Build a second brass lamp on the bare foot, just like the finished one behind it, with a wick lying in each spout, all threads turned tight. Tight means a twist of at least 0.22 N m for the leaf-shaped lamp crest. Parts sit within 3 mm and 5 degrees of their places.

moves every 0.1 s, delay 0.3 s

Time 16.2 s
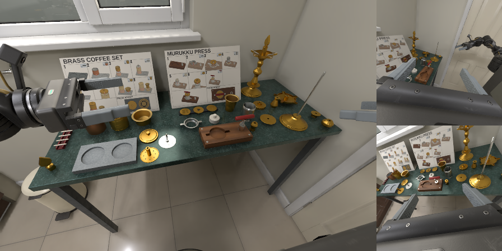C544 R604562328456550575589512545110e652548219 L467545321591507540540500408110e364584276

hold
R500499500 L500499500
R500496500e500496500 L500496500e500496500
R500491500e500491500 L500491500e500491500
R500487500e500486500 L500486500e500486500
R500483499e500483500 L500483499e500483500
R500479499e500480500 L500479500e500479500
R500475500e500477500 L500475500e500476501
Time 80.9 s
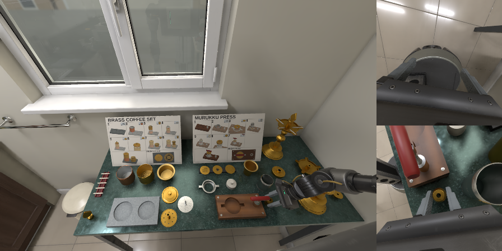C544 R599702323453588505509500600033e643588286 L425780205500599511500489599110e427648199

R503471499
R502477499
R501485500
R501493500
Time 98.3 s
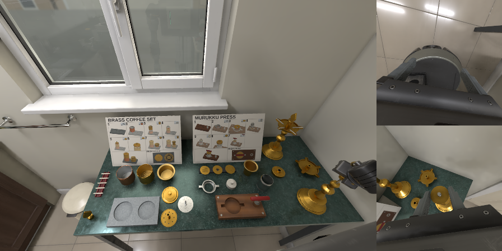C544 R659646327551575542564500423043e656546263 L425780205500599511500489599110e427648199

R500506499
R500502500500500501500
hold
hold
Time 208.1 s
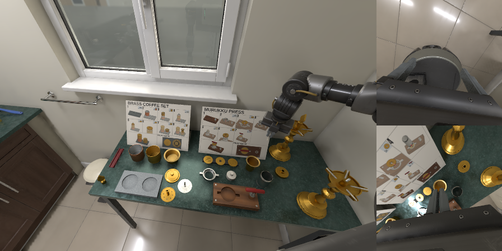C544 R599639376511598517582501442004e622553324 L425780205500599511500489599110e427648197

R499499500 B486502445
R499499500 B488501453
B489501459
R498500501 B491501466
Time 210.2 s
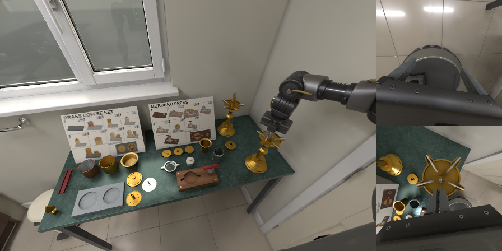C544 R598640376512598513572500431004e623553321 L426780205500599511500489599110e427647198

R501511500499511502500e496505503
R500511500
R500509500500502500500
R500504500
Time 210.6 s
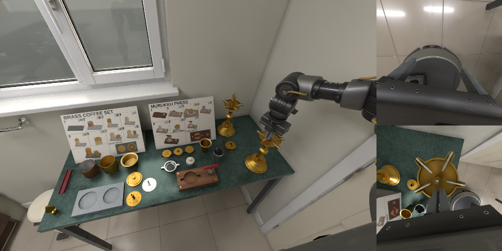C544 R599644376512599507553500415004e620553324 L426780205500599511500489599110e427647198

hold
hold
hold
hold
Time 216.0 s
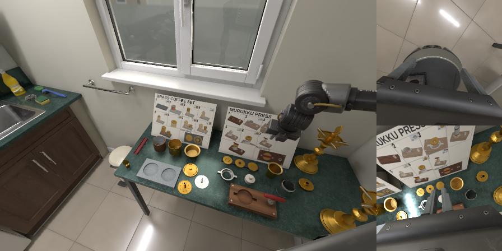C544 R598633367517591538591500459012e634547311 L426780205500599511500489599110e427647198

R499500500501499500500 B508501588
B508501588
R500500500500500500500 B507501586
B507501584
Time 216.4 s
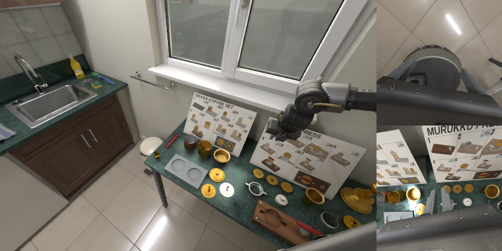C544 R598633367517591538591500460012e630547315 L426780205500599511500489599110e427647196

B507501582
B506501579
B506501577
B506501572
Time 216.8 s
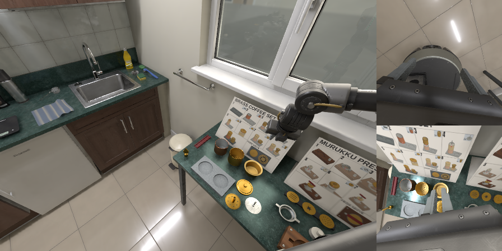C544 R598633367517591538592500460012e634547310 L426780205500599511500489599110e427647198

B506501567
R500500499 B505501562
B504501557
R501499499 B504501552
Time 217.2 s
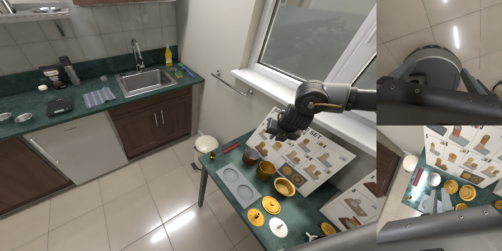C544 R598633367517591538592500460012e632547314 L426780205500599511500489599110e427647196

R501499499 B504501546
B503501540
B502501532
R501500499 B502501526
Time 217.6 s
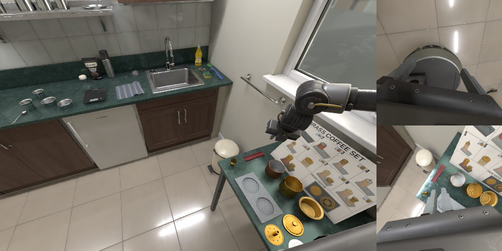C544 R598633367517591538592500460012e634547310 L426780205500599511500489599110e427647198

L500500500 B502501519
R501500499 B501501512
R501500499 L500500501
hold
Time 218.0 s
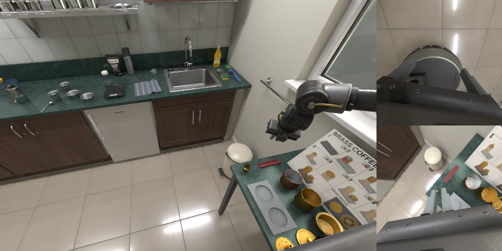C544 R598633367517591538592500460012e634547310 L426780205500599511500489599110e427647198

hold
hold
hold
hold
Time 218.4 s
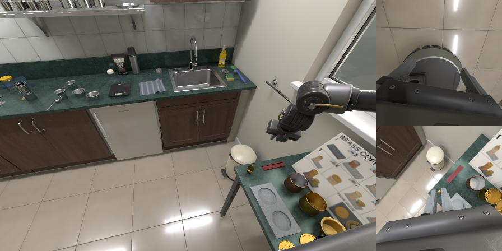C544 R599633366517591538592500460012e634547310 L426780205500599511500489599110e427647198

R498511501499492500528 B500500500
R495522501498483500500
R495530501497477500500
R494532501497475500500
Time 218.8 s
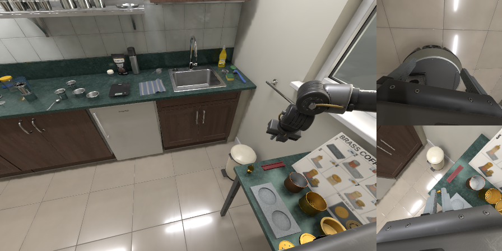C544 R599633366517591538592500460012e634547310 L426780205500599511500489599110e427647198

R493534501496474500500
R492533501495474499500
R493533501494474498500
R493533500494474498500e489508512
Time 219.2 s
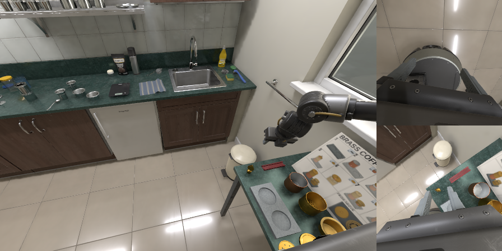C544 R596644367506592538599499487040e636553308 L425780205500599511500489599110e427647198

R494533499493475498500e487510514
R494532500493475497500e485516515
R495532499492476496500e482518517
R495532499491476495500
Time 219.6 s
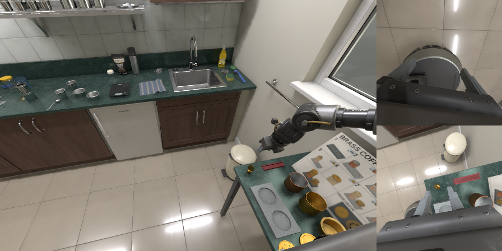C544 R594658367496595530597497523040e634557311 L426780205500599511500489599110e427647198

R496531499491476494500
R497530499491477494500e474519519
R497526499491480494500
R497522499492483495500
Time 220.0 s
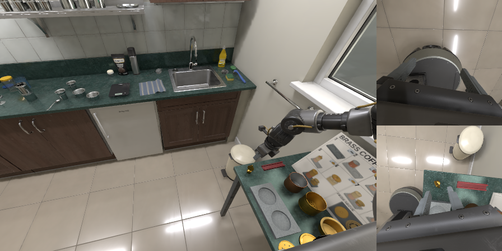C544 R591671367493598517583497555040e626564318 L425780205500599511500489599110e427648199

R498515500495488496500
R500511499497492497500
hold
R500501499
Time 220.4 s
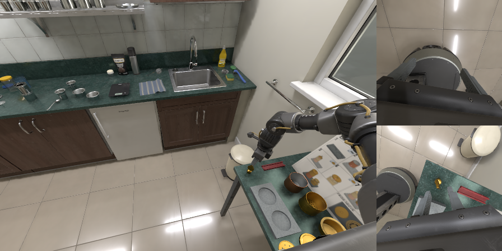C544 R590682367497600503564499577040e615570326 L426780205500599511500489599110e427647198

R500500499500500500500
R500500500
hold
hold
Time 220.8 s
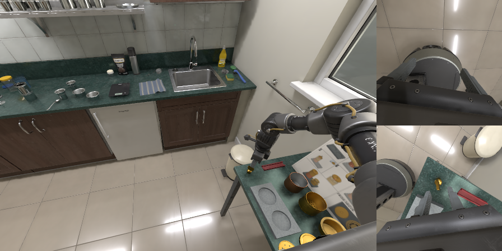C544 R590685367500600500558500582040e612572328 L426780205500599511500489599110e427647198

hold
R500512499
R499525499
R498532498500501500500
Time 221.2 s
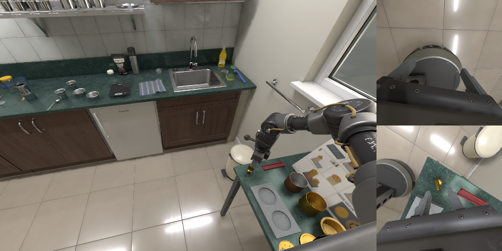C544 R590685367500600500558500582040e612572328 L426780205500599511500489599110e427647198

R498529499
R499522499
R500515500
R500507500
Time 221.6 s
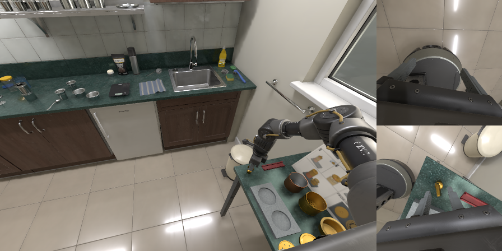C544 R590696366500600500559500581040e607580328 L426780205500599511500489599110e427647198

hold
hold
hold
hold
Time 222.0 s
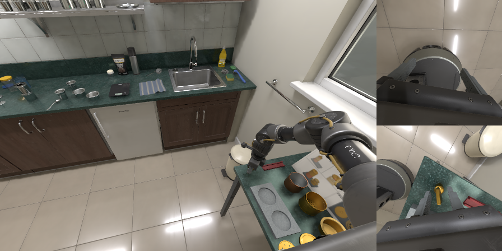C544 R590700366500600500559500581040e605583329 L426780205500599511500489599110e427647198

hold
hold
R500500500500500500460
hold
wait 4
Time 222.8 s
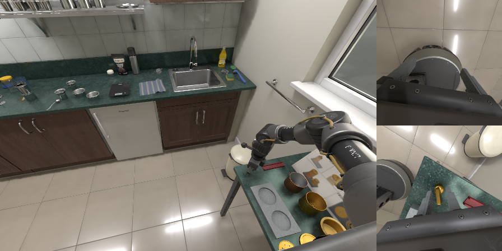C544 R590700366500600500559500581017e606583328 L426780205500599511500489599110e427647198

R500491500500501500500
R501477498501504500500
R503467495504509502500
R504465490507517505500
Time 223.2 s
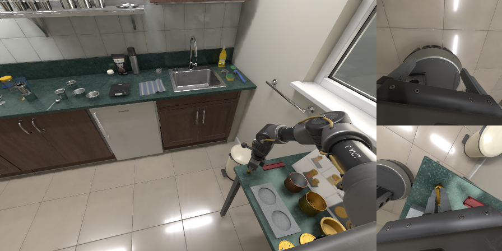C544 R590700366500600500559500581008e606583328 L426780205500599511500489599110e427647198

R506468487509522507500
R507471487510525507500
R507473487509525507500
R507472487509525507500
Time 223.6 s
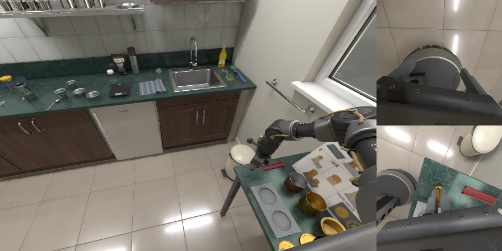C544 R591687363497600508572497570008e617575324 L426780205500599511500489599110e427647198

R508472486508526506500
R508472485508526504500
R509472485507526503500
R510472484505526502500
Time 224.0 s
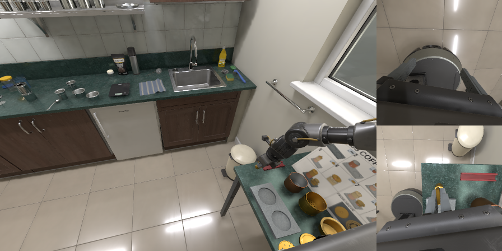C544 R594676358493597523592498540008e633570311 L426780205500599511500489599110e427647198

R510472484504527501500e510488487
R510472483503527500500e507488492
R509474484502525500500e504490496
R509477486501523499500e501493501
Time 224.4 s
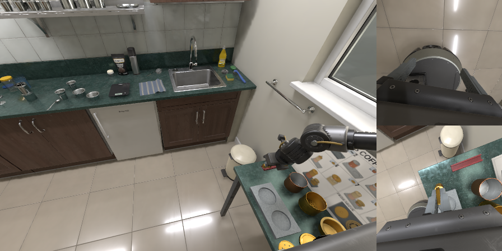C544 R598664352499594533600499503008e641566300 L425780205500599511500489599110e427647198

R507482489501517499500e498494503
R505489493501511499500
R503494497500506499500
hold
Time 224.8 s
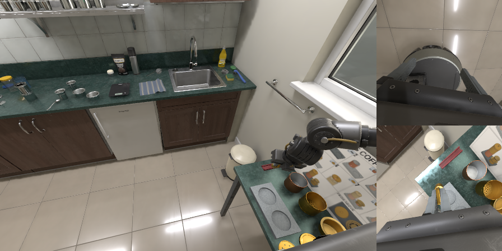C544 R601654346511593535595500469008e644562297 L426780205500599511500489599110e427648198

R500499499500501500500
hold
hold
hold
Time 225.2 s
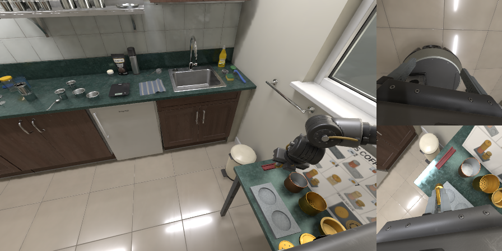C544 R602652344515593534592500462008e643560298 L426780205500599511500489599110e427647198

R499500500 B500500496
B499500490
B499500481
B499500474
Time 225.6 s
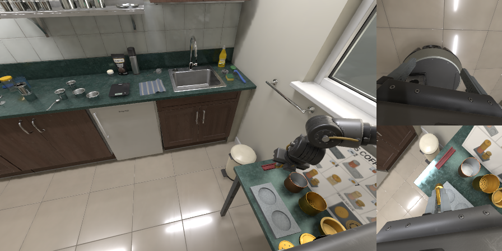C544 R603652344515593534592500462008e643560298 L426780205500599511500489599110e427647198

R502499499 B498500466
B497500459
R501499499 L500500501 B497500453
B497500447
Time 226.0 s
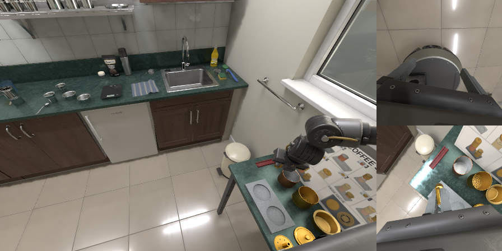C544 R602652344515593534592500462008e642560300 L426780205500599511500489599110e427647197

B497500441
R500500499 B497500435
B496500429
B496500425
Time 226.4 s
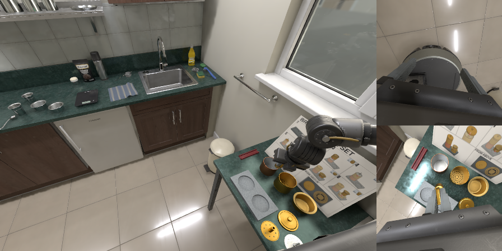C544 R603652344515593534592500462008e642560301 L426780205500599511500489599110e427647197

B496500421
R500499499 B495500419
B495500416
R500499499 B495500414
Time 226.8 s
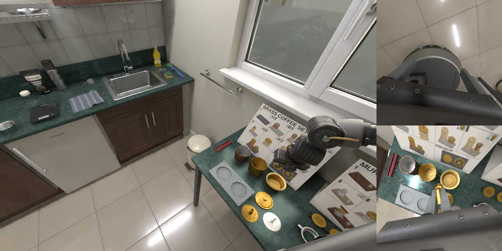C544 R603652344514593534592500462008e641560302 L425780205500599511500489599110e427647196

B495501412
B495501413
L500500500 B495501413
B495501414
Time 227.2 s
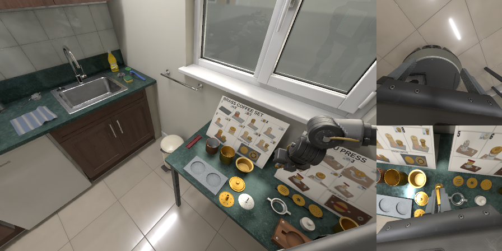C544 R603652343515593534592500462008e641560302 L426780205500599511500489599110e427647196

B495501414
B496501417
B496501421
B496501424
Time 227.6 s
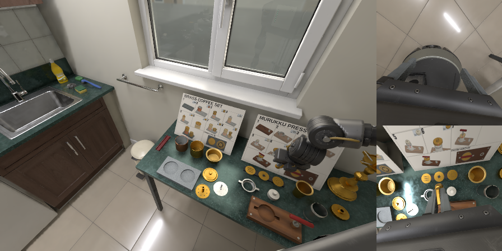C544 R603652343514593534592500462008e641560302 L426780205500599511500489599110e427647196

R499499500 B496501428
B496501434
R499499500 B496500438
B497500443
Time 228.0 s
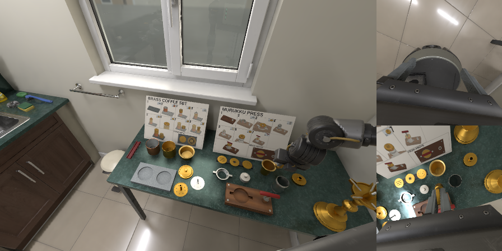C544 R603652343514593534592500462008e641560301 L425780205500599511500489599110e427647196

B498500450
R499500501 B498500456
B498500464
L500500499 B498500472
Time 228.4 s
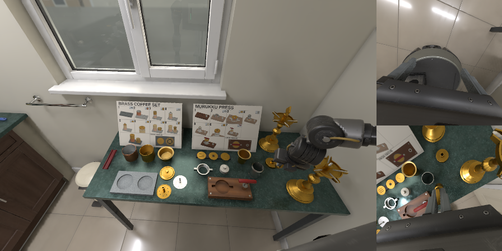C544 R603652344514593534592500462008e642560300 L425780206500599511500489599110e427647197

R499499500 B499500479
B500500486
R498499501
hold
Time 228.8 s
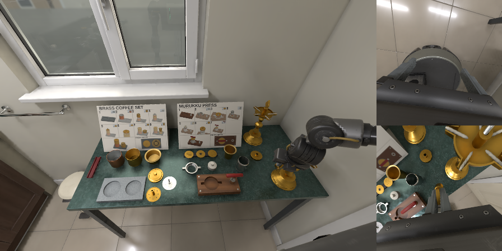C544 R603652344514593534592500462008e643560299 L426780205500599511500489599110e427647198

hold
hold
hold
R503487501499494500500
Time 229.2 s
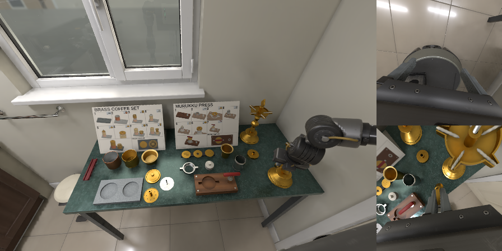C544 R602652344514593534592500462008e643560298 L426780205500599511500489599110e427647198

R506474502498487500500
R509460503497480501500
R510453503496477501500
R511449504496475501500
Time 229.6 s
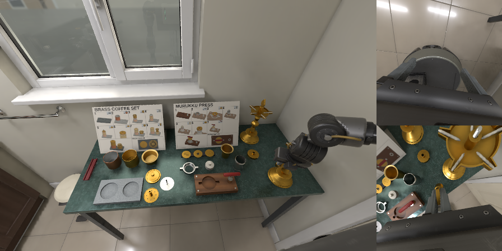C544 R603649344513593534594499467008e644560297 L426780205500599511500489599110e427647198

R513450505495474500500
R521462508494474499500
R529475511492475499500
R535489511491477498500
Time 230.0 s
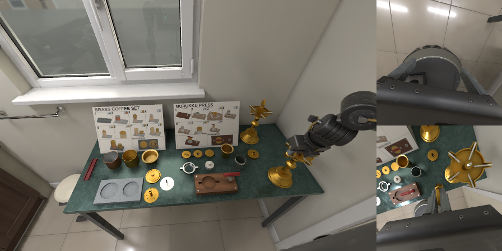C544 R607630346500595531600500499008e650555285 L426780205500599511500489599110e427647198

R537497511491479497500e495493510
R536506510491480496500e492488517 Le500500500
R533514509490480494500
R528517507491483493500
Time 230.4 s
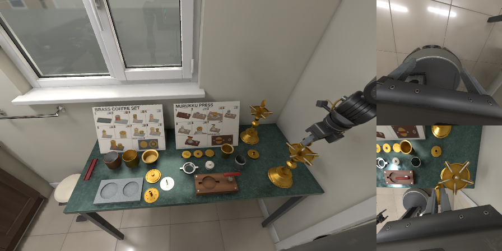C544 R619621349493598519594500533008e651554282 L426780205500599511500489599110e427647198

R521517504492486494500
R514513503495490496500
R509509502497494497500
R505504500498497498500
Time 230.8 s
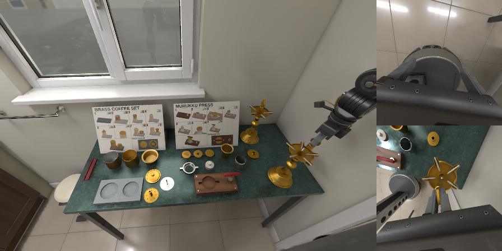C544 R632626353496600505583500556008e647550291 L426780205500599511500489599110e427647198

R501501500
hold
hold
hold
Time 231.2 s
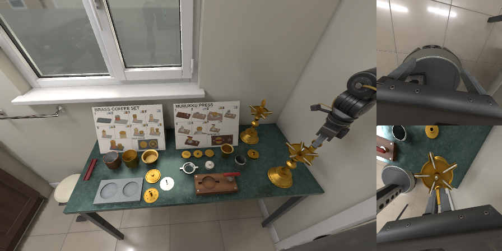C544 R635630353500600500578500562008e644549295 L425780205500599511500489599110e427647198

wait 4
R499499499
hold
R500499499
hold
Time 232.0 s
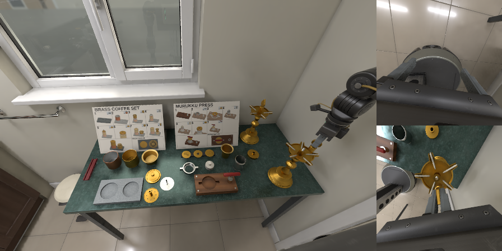C544 R635630354500600500578500562008e644549296 L426780205500599511500489599110e427647198

hold
R499499501
R494501506
R489503511
R489505510
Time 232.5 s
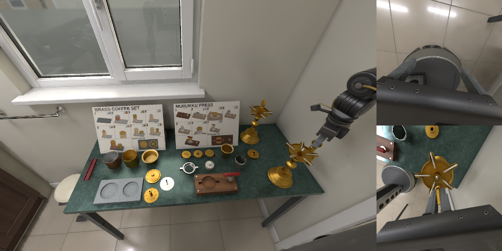C544 R635630353500600500578500562008e644549295 L426780205500599511500489599110e427647198

R493507507
R497509502501500500500
R499509500
R501507499
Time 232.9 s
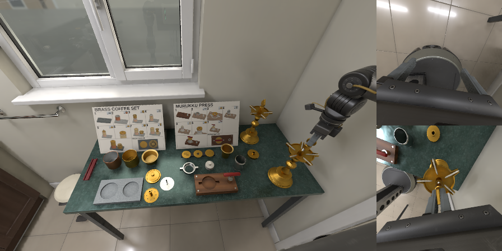C544 R632632357500600500578500562008e642549299 L426780205500599511500489599110e427647198

R500504500
hold
hold
R500500499
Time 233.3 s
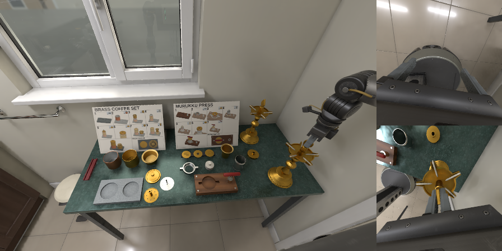C544 R631635357499600501578500562008e642550300 L426780205500599511500489599110e427647198

hold
hold
R500500499500500500510
R500500499500500500505
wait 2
R500500500
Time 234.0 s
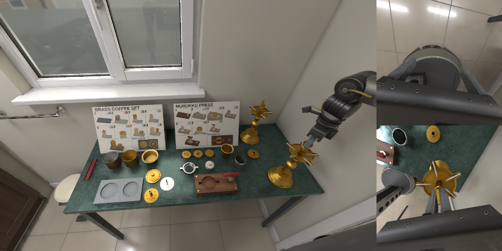C544 R632635357499600501578500562008e642550300 L426780205500599511500489599110e427647198

hold
R500500500500507500500
R500500500500519500500
R500500500500533500500
R500500500500544500500e499499501
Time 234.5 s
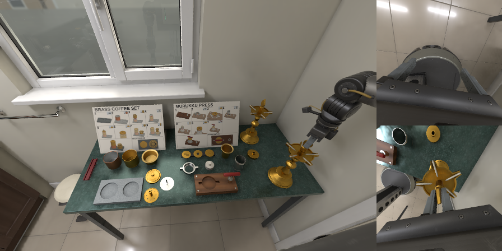C544 R632635357500600500578500562013e642551300 L426780205500599511500489599110e427647198

R500499500500552500500
R500499500500553500500e499496500
R500500500500554500500
R500500500500554500500
